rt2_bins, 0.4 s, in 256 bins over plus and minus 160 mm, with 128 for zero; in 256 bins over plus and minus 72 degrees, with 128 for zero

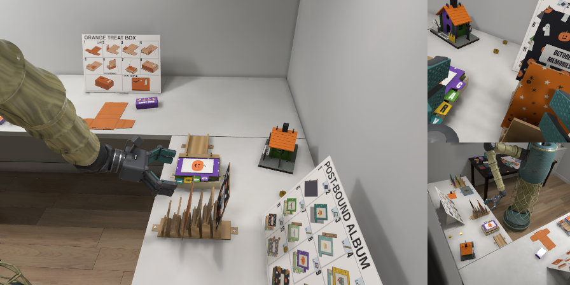R 795 -376 1026, 79 -45 -42, -52 -85 -5, 112. Base. Camera 525 -903 1603, 48 61 -63, 78 -63 -1

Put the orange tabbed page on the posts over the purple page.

0 99 82 105 115 115 113 0 128 128 128
